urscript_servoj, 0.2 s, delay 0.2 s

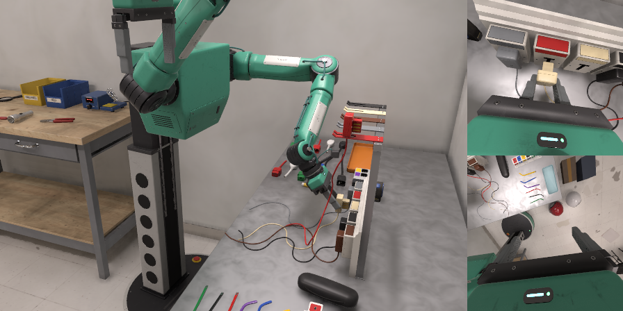R joints 140 -6 92 86 40 97 98, 395 -586 1420, 0 0 -100, 0 -100 0, 110. L joints 91 11 -126 99 41 -67 119, 629 25 884, 64 8 -76, 13 -99 0, 34. Torso joints 703. Base. Camera 886 -1160 1535, -45 81 -38, 88 48 -1
servoj([2.4466, -0.1122, 1.5986, 1.5014, 0.7057, 1.6928, 1.7087]) # right
rq_move(0) # right
servoj([1.5962, 0.1856, -2.1998, 1.7192, 0.7233, -1.1736, 2.0784]) # left
rq_move(176) # left
set_torso([0.703])
set_base([0.000, 0.000, 0.0000])

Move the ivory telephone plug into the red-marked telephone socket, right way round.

servoj([1.5914, 0.1879, -2.1953, 1.6805, 0.7309, -1.1485, 2.0472]) # left
rq_move(255) # left
